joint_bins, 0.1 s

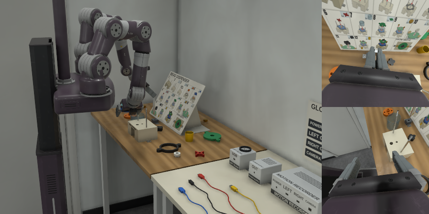R joints -30 28 57 106 122 55 -12, 232 91 185, -8 76 -64, 100 10 -1, 94. L joints 42 12 81 73 130 34 15, 432 395 180, 69 5 -72, 6 -100 -1, 9. Torso joints 859. Base. Camera -63 -1762 803, 23 92 -30, 97 -24 0

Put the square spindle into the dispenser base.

128 128 128 128 128 128 128 255 131 127 125 134 111 133 128 1 128 128 128 128
